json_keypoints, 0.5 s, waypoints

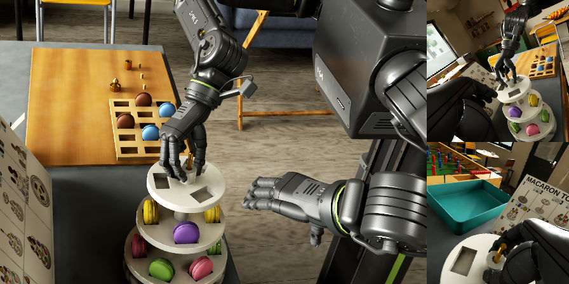R 435 189 225, -17 36 -92, 92 39 -2, 18, tips 13 23 104, 20 53 105, 6 55 105, -9 36 47, -18 35 43. L 336 376 298, -3 -36 -93, -66 71 -25, 81, tips 13 10 103, 18 -89 104, 3 -90 105, -11 -90 102, -24 -88 86. Base. Camera 616 906 804, -24 -79 -57, -97 19 14
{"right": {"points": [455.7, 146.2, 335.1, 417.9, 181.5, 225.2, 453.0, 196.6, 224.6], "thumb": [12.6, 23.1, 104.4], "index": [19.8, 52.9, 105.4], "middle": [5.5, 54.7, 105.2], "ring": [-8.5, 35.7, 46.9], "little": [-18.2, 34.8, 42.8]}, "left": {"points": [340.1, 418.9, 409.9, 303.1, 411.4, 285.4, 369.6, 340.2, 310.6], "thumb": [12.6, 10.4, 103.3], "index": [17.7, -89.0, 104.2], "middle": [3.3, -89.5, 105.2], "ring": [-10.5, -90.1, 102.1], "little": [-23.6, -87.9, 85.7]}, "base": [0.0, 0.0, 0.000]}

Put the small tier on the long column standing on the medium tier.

{"right": {"points": [455.7, 146.6, 332.7, 424.8, 184.8, 222.6, 446.3, 194.1, 222.2], "thumb": [12.6, 26.6, 104.0], "index": [19.8, 51.4, 105.4], "middle": [5.5, 52.7, 104.7], "ring": [-8.7, 35.9, 46.6], "little": [-17.9, 34.8, 42.8]}, "left": {"points": [340.1, 419.0, 409.7, 303.0, 411.5, 285.2, 369.5, 340.3, 310.3]}, "base": [0.1, 0.2, 0.000]}
